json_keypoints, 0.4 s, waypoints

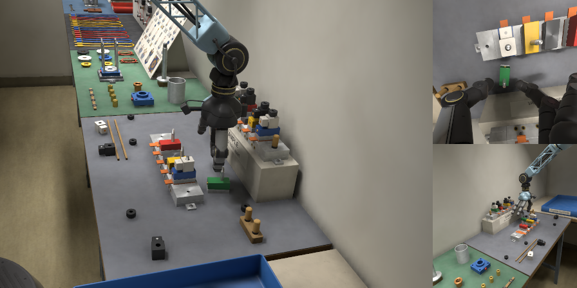R 629 -487 108, 0 1 -100, 57 82 0, 45, tips 0 -35 176, 30 125 157, 0 33 178, -30 124 157. Camera -73 -1199 681, 62 63 -47, 74 -66 9
{"arm": {"points": [629.1, -487.6, 228.2, 610.2, -513.5, 108.1, 647.3, -460.3, 108.3], "thumb": [0.0, -34.9, 175.7], "index": [30.3, 124.8, 156.9], "middle": [0.0, 33.3, 178.1], "ring": [-30.3, 124.3, 156.8]}}

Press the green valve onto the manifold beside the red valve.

{"arm": {"points": [628.7, -485.9, 221.2, 612.0, -508.8, 101.1, 644.9, -462.0, 101.3], "thumb": [0.0, -29.9, 175.7], "index": [30.3, 124.9, 157.2], "middle": [0.0, 28.3, 178.1]}}
